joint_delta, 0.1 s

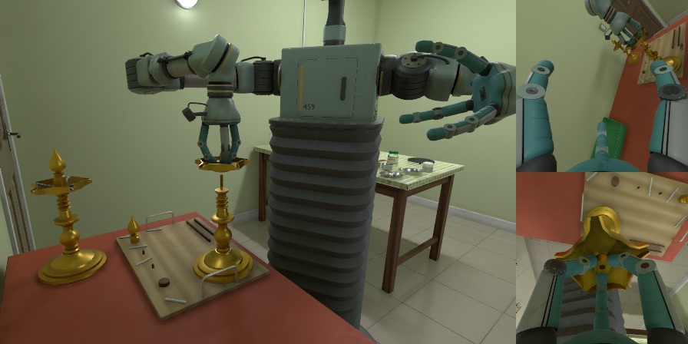R joints 88 46 -81 132 -127 119 4, 370 -185 302, 0 0 -100, -74 -67 0, 18, tips 0 -17 144, 15 9 144, -15 8 144. L joints 45 84 -48 118 -27 50 147, 411 224 453, 25 -96 -10, -88 -18 -43, 142, tips 0 82 147, 71 -41 147, -71 -41 147. Torso joints 467. Base. Camera 974 185 459, -88 -40 -25, -41 91 1

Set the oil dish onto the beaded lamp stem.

R500501500501500500500485t500523486i467485475m533484474 B500500500
